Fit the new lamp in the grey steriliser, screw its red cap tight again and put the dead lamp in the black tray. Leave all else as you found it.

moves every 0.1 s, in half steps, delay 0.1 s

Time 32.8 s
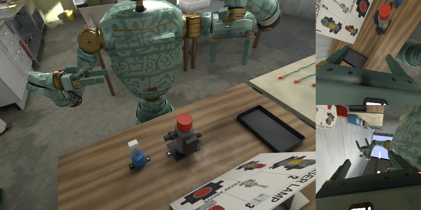C544 R446582369598506520479533592110e377635402 L554583373494590458440530574110e611568431

hold
B500497504
B501488515
B502475531
B503464545
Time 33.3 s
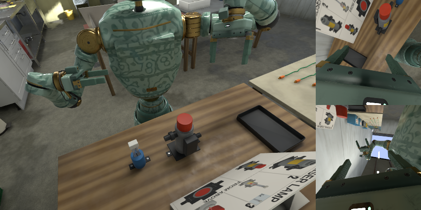C544 R447582368597507522477533592110e376635400 L554583375495590458438530572110e610568432

B504455557
R497500500 L497498500 B505449565
B506445571
B506445570
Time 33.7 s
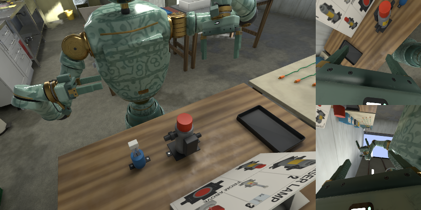C544 R444582359592507539461533586110e370635380 L549583384502590457426530560110e596568449

L500500500 B506447566
B505452560
B504461549
B502472536
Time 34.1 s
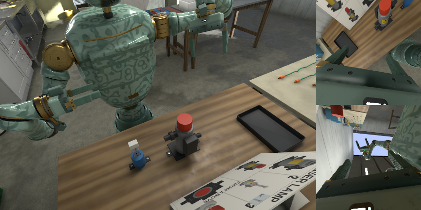C544 R443582348583506555446533578110e367635355 L541583392510590458416530546110e575568466

B501484521
hold
hold
hold
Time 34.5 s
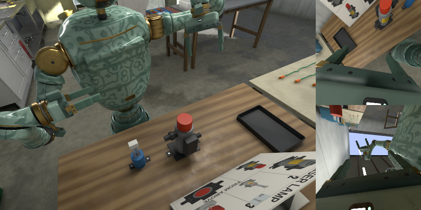C544 R443582345580506559442533575110e367635346 L539583395512590459414530541110e566568471

hold
hold
hold
hold
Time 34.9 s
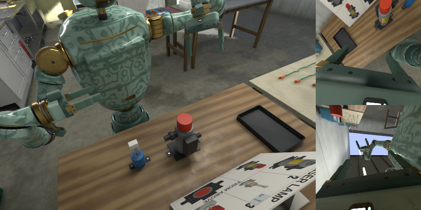C544 R443582345580506559442533575110e367635346 L539583395512590459414530541110e567568471

R509504502505502510500 L503502497499498502460
R520508504513502519500 L507504492497494500460
R538516509524506537500 L513506488493488502471
R553524512532510551500 L518510482492484503500
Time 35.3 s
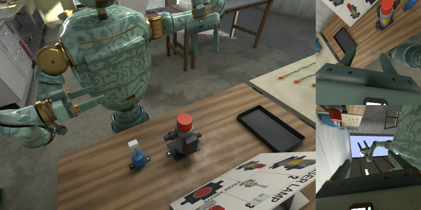C544 R447584346580510559440522577110e367634345 L540584394513590458413531538061e567568471

R566530515540516566500e528474458 L522514477489482504500
R573534513547522575500e545470451 L525516471486478504500
R575534511548528579500e555468452 L528518471485476505500
R572534509547532577500e562468456 L528518471485478505500
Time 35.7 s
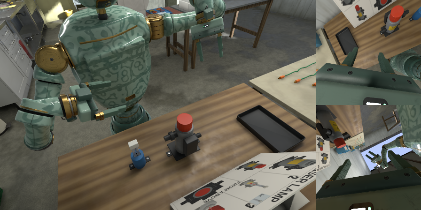C544 R461590348577531556452470583110e373629337 L545587388517587453407530523060e567571471

R570532508545540576500e568466461 L529518472485478505500
R566532506544544575500e573466465 L528518471483478507500
R563530504541548572500e574464469 L528518471483478507500
R560530501538554572500e579464476 L526520473483478507500
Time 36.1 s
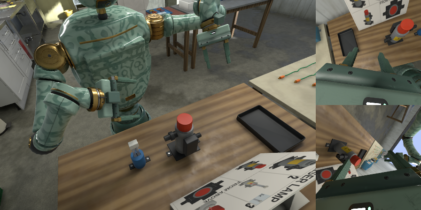C544 R475598350568553550503430571110e387622328 L551591382521582447404527504060e567575471

R558526500535558570500 L525520474483478507500
R557524499532562567500 L525520474483480507500
R554522496529566564500 L527520475483480507500
R551522493526570562500 L527522475484480510500
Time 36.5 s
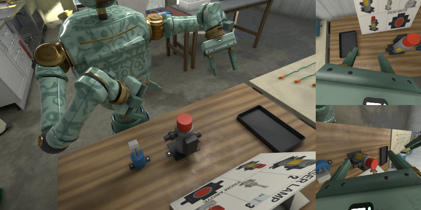C544 R488603349555573540563432537110e403614324 L556596376525577441403521486060e567579471

R548518494521574558500e565448495 L525524474484480510500
R546516492518576555500e558436491 L525524474482482508500
R543512490515578553500e553424490 L524522476482482508500
R543512487511582549500e554420496 L524522476482482508500
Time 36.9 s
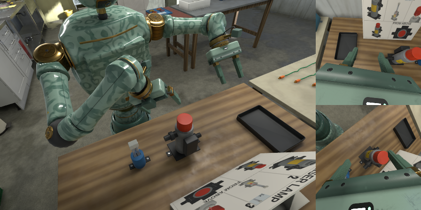C544 R498608347539588528592464485110e417603322 L562601370528571436405511470060e567583471

R542508488506584545500e554418504 L521520479485484508500
R542506488502586544500e559420514 L518518482486486507500
R540504487497586540500e561426524 L512512489490490505500
R539504486493588536500e565430535 L508508494495494503500
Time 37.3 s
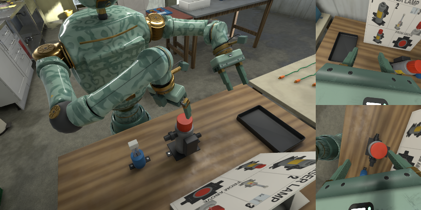C544 R507610344520597514572495431110e429586323 L566605366532566432409502459060e566587471

R533504486491580529500e557442538 L504502498496498502500
R528506489490568523500e550456540 L500500500
R519508493491550516500e538474533
R512508495494532510500
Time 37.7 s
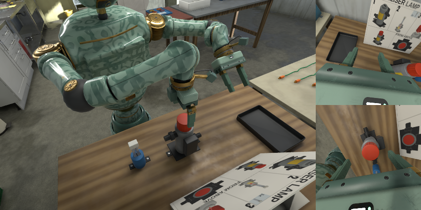C544 R514611342503600502526501403110e441574331 L567606365532565431409500458060e566588471

R505506497496514505500
hold
R499498502
R499498502501500498500
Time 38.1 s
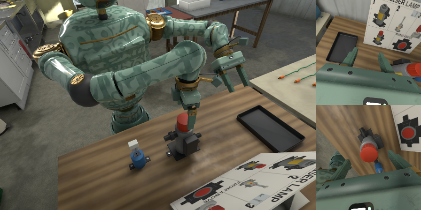C544 R515612341499600500516500401110e445572334 L567606365532565431409500458060e566588471

hold
hold
R500506500500500500475
R500514500
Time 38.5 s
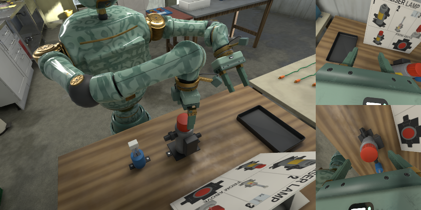C544 R515612341500600500516500401109e445572334 L567606365532565431409500458060e566588471

R500528500
R498536499498500499484
R498542499
R500540500
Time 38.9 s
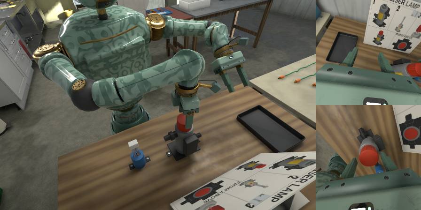C544 R515618341500600500516500401069e445576334 L567606365532565431409500458060e566588471

R500532500
R499520502
R497508500
hold
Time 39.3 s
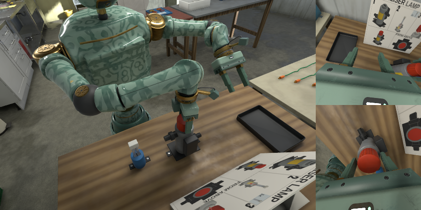C544 R515624341500600500516500401069e444580333 L567606365532565431409500458060e566588471

hold
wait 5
R499498502500498500460
R499498502500492500460
R500498500500474500460
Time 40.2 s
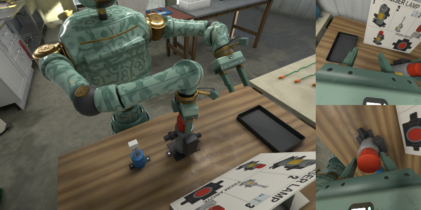C544 R515624340500600500517500401056e444580333 L567606365532565431409500458060e566588471

R499498504502450501490
R499498502502416501490
R499498502502390501490
R499498502502378501500
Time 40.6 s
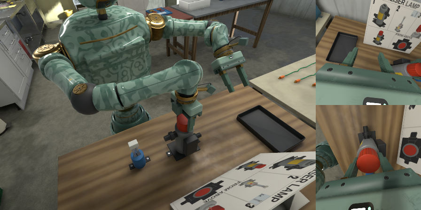C544 R515624340501600500558499418055e444578333 L567606365532565431409500458060e566588471

R499498502502378504500
R499498502502378504500
R499498502502376504500e502484504
R499498502500378503500
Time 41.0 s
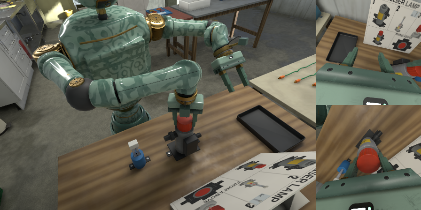C544 R515624341501600500600499493055e443574332 L567606365532565431409500458060e566588471

R499498502499378504500
R499498502499378504500
R499498502499376504500
R499498502499376504500
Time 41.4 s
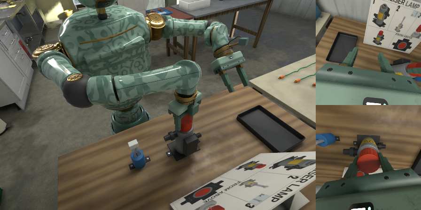C544 R515624341501600501569499572055e443570332 L567606365532565431409500458060e566587471

R500498500499376504500
R500498500497378503500e503488505
R499498502497376503500
R500498503499378502500
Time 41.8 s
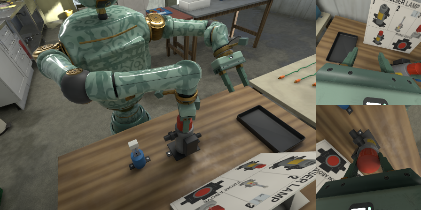C544 R515624340501600501488499599055e443567333 L567606365532565431409500458060e566588471

R500498503499376502500
R500498503499378502500
R500498503499376502500
R500498503499376502500
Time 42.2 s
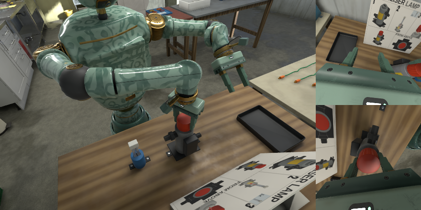C544 R515624340501600501415500553055e443564333 L567606365532565431409500458060e566588471

R500498503500376503500
R497498503500378503500e505496504
R497500503500382503500
R497500503500402503500
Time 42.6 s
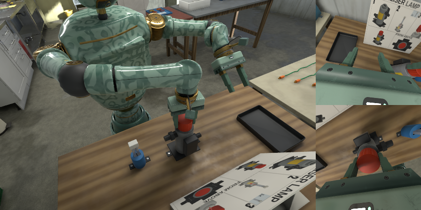C544 R515623340501600500405501468055e443562334 L567606365532565431409500458060e566588471

R497500503500430503514
R497500503500482503500
R497500503499534502500
R499498502499578502500
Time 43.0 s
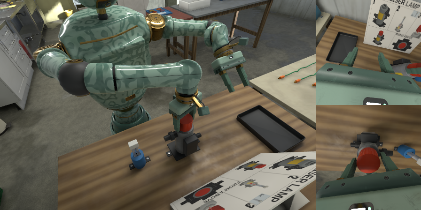C544 R515624341500600500421500438069e443561334 L567606365532565431409500458060e566588471

R498498499500604500500
R498500499498614499500
R500500500498618499500
R499500502498618499500
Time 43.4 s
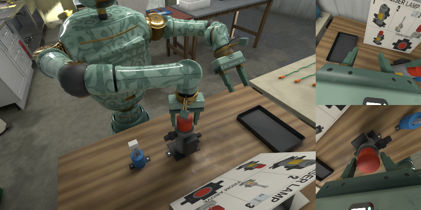C544 R515624341500600500400500508069e443562334 L567606365532565431409500458060e566588471

R499498502498616499500
R499498502498616499500e498514496
R500498500498618499500
R500500500500618500500
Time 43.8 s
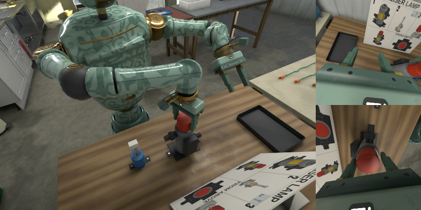C544 R515623341500600500440500580069e443564333 L567606365532565431409500458060e566588471

R500500500498616499500
R499500502497618500500
R499500502498616499500
R499498502498618499500e500520497
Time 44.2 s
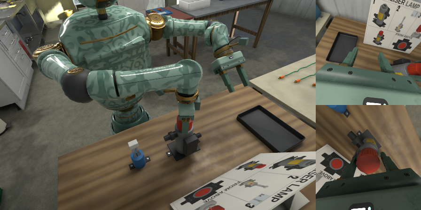C544 R515624341500600500520500598069e443567333 L567606365532565431409500458060e566588471

R500498500498616499500
R499500502500616500500
R499500502500616500500
R499498502498616499500
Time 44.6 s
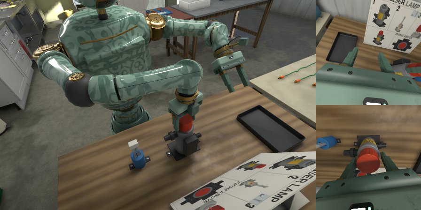C544 R515624341500600500587500550069e443570333 L567606365532565431409500458060e566588471

R500498500498618499500
R500498500498618499500
R499500502500618500500
R499500502500616500500
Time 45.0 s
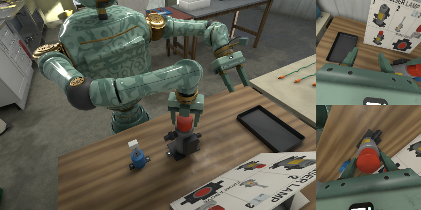C544 R515624340500600500595500468069e443573332 L567606365532565431409500458060e566588471

R500498500498612499500e505524504
R500498500498594499500
R499500502500566500460
R499500502500516500460
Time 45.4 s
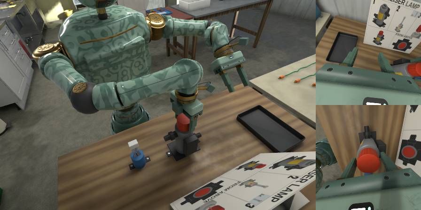C544 R515624340500600500548500412069e444578333 L567606365532565431409500458060e566587471

R499500502500466500460
R499498502502422501490
R499498502502396501490
R499498502502382501490
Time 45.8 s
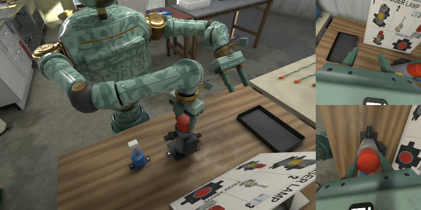C544 R515624340501600500573500431055e444577333 L567606365532565431409500458060e566587471

R499498502500382503500
R499498502500384503500
R499498502500384503500
R499498502500384503500e503486503
